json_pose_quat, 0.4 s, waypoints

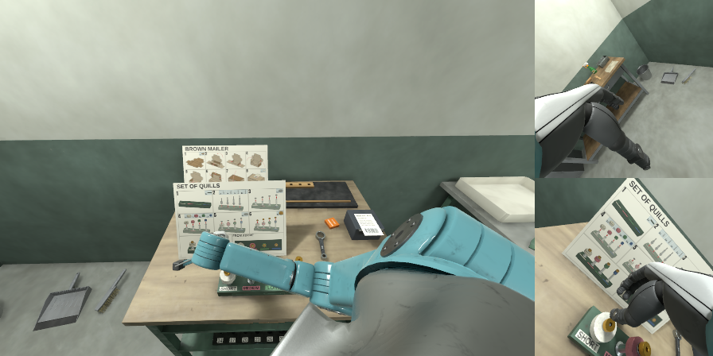R 450 -223 953, 0 0 -100, 75 -66 0, 29, tips 15 25 124, 24 68 125, 6 68 125. L 330 461 1231, 1 0 -100, -87 -50 -1, 96, tips 15 12 123, 21 -106 124, 4 -106 125. Base. Head -46 36. Camera 87 -62 1542, 56 -58 -59, -72 -70 0
{"right": {"position": [0.450, -0.223, 0.953], "rotation": [0.002, 0.912, 0.411, 0.001], "gripper": 0.029, "thumb": [0.015, 0.025, 0.124], "index": [0.024, 0.068, 0.125], "middle": [0.006, 0.068, 0.125]}, "left": {"position": [0.330, 0.461, 1.231], "rotation": [0.003, -0.865, 0.502, -0.004], "gripper": 0.096, "thumb": [0.015, 0.012, 0.123], "index": [0.021, -0.106, 0.124], "middle": [0.004, -0.106, 0.125]}, "base": [0.000, 0.000, 0.000], "head": [-0.799, 0.635]}

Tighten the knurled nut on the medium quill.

{"right": {"position": [0.479, -0.229, 0.956], "rotation": [-0.002, 0.766, 0.643, 0.003], "gripper": 0.028}, "left": {"position": [0.329, 0.461, 1.231]}, "head": [-0.796, 0.635]}
